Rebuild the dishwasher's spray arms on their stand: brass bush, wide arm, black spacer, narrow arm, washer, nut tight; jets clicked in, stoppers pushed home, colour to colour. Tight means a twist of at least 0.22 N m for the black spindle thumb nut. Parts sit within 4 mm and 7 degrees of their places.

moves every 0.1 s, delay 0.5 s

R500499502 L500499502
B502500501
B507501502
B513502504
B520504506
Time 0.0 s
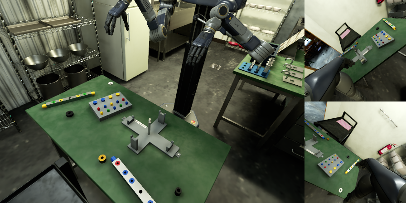C540 R461571482500600500434500425096t515488623i521606624m504606625r487607622l472604602e516582517 L563590448500600500565500576096t515512623i521394624m504394625r487393622l472396602e647576455

B527505509
R499501499 B533506511
B538506512
B542507513
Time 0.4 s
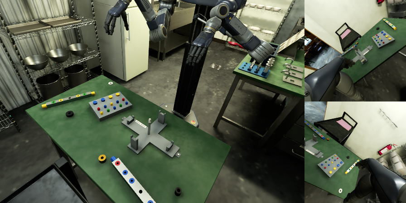C540 R460571480500600500435500424096t515488623i521606624m504606625r487607622l472604602e515582514 L562589446500600500565500576096t515512623i521394624m504394625r487393622l472396602e646576453

B546508515
B549509516
B552509517
B554509517
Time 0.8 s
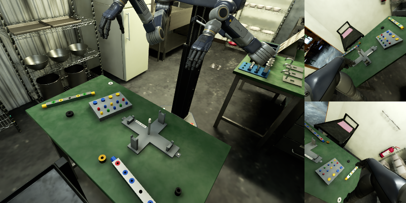C540 R455571463500600500437500422096t515488623i521606624m504606625r487607622l472604602e509582500 L558590433500600500562499578096t515512623i521394624m504394625r487393622l472396602e642576442

B555509517
B554510518
B553510518
B552509517
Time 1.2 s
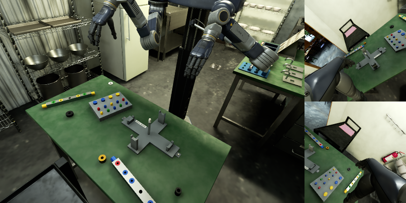C540 R449571438500600500441500419096t515488623i521606624m504606625r487607622l472604602e501582477 L554590413500600500559500581096t515512623i521394624m504394625r487393622l472396602e637576427

L501499502 B550508516
B547508515
B543507514
B539507512
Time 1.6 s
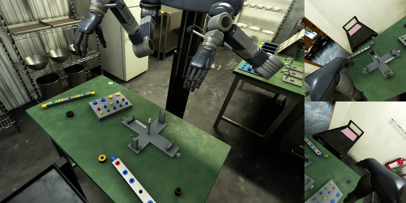C540 R444571409500600500446500416096t515488623i521606624m504606625r487607622l472604602e494582451 L550590390500600501554499584096t515512623i521394624m504394625r487393622l472396602e633576408

B533506511
B527505509
B521503507
B516502505
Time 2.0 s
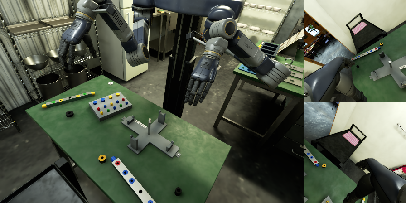C540 R440571383500600501450500413096t515488623i521606624m504606625r487607622l472604602e489582429 L547590369500600501550499587096t515512623i521394624m504394625r487393622l472396602e629576392

B509501503
hold
hold
hold
